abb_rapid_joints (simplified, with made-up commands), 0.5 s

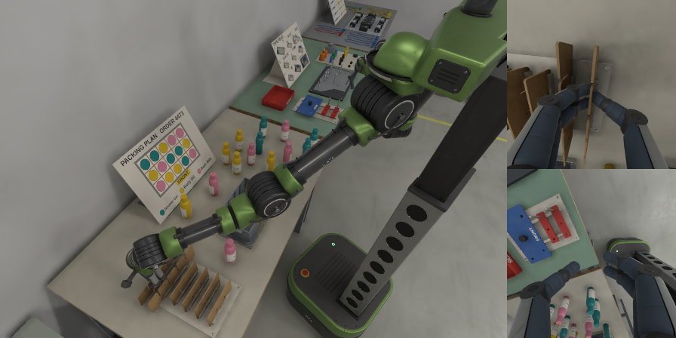R joints 35 8 128 24 -102 154, 441 -420 249, 0 0 -100, -100 -6 0, 34, tips 0 -26 145, 12 25 147, -12 25 147. L joints 69 46 36 30 -61 120, 354 826 66, -8 -3 -100, 94 33 -9, 0, tips 0 7 144, 12 -7 146, -12 -7 146. Torso joints 694. Base. Camera -145 913 1018, 48 -51 -71, -69 -72 4
T_ROB_R: MoveAbsJ [35.2,8.2,128.4,24.1,-102.3,153.8], v10, fine, tool0;
T_ROB_R: g_MoveTo 33.7;
T_ROB_R: Set_thumb [0.0,-25.7,145.2];
T_ROB_R: Set_index [11.5,25.1,146.7];
T_ROB_R: Set_middle [-11.5,25.1,146.7];
T_ROB_L: MoveAbsJ [69.1,46.0,35.7,30.1,-61.0,120.4], v10, fine, tool0;
T_ROB_L: g_MoveTo 0.0;
T_ROB_L: Set_thumb [0.0,7.2,144.2];
T_ROB_L: Set_index [11.5,-7.0,146.0];
T_ROB_L: Set_middle [-11.5,-7.0,146.0];
Set_torso [693.6];
Set_base [0.0,0.0,0.0];

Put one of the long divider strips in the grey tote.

T_ROB_R: g_MoveTo 34.2;
T_ROB_R: Set_thumb [0.0,-26.0,145.3];
T_ROB_R: Set_index [11.5,26.2,146.8];
T_ROB_R: Set_middle [-11.5,26.2,146.8];
T_ROB_L: MoveAbsJ [69.1,44.8,39.5,29.5,-63.2,121.8], v40, fine, tool0;
T_ROB_L: Set_thumb [0.0,-11.1,134.4];
T_ROB_L: Set_index [11.5,8.2,138.7];
T_ROB_L: Set_middle [-11.5,8.2,138.7];
Set_base [0.0,-0.2,0.0];
